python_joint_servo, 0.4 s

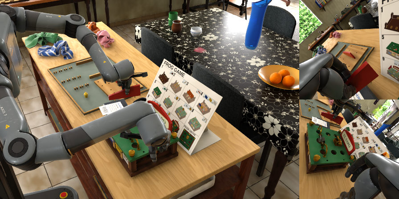R joints 17 61 -1 87 91 -81 -53, 553 -434 242, 0 0 -100, 54 84 0, 33, tips 16 22 123, 26 71 124, 6 71 124, -13 40 67. L joints 75 23 -87 83 66 -112 161, 561 58 184, 1 7 -100, -9 -99 -7, 5, tips 17 -36 123, 24 -57 124, 6 -56 124, -13 -42 56. Torso joints 768. Base. Camera 326 -1125 983, 23 78 -58, 96 -29 -1
right.servo_j([0.297, 1.070, -0.023, 1.519, 1.593, -1.417, -0.924])
right.gripper.move(0.033)
right.move_thumb(0.016, 0.022, 0.123)
right.move_index(0.026, 0.071, 0.124)
right.move_middle(0.006, 0.071, 0.124)
right.move_ring(-0.013, 0.040, 0.067)
left.servo_j([1.312, 0.401, -1.526, 1.453, 1.157, -1.948, 2.812])
left.gripper.move(0.005)
left.move_thumb(0.017, -0.036, 0.123)
left.move_index(0.024, -0.057, 0.124)
left.move_middle(0.006, -0.056, 0.124)
left.move_ring(-0.013, -0.042, 0.056)
torso.move(0.768)
base.move(0.000, 0.000, 0.000)

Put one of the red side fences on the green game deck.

right.servo_j([0.296, 1.069, -0.023, 1.521, 1.593, -1.415, -0.922])
right.move_index(0.026, 0.072, 0.124)
right.move_ring(-0.013, 0.040, 0.066)
left.servo_j([1.470, 0.082, -1.636, 1.050, 1.502, -1.911, 3.004])
left.gripper.move(0.000)
left.move_thumb(0.019, -0.054, 0.117)
left.move_index(0.023, -0.048, 0.121)
left.move_middle(0.006, -0.048, 0.121)
torso.move(0.769)
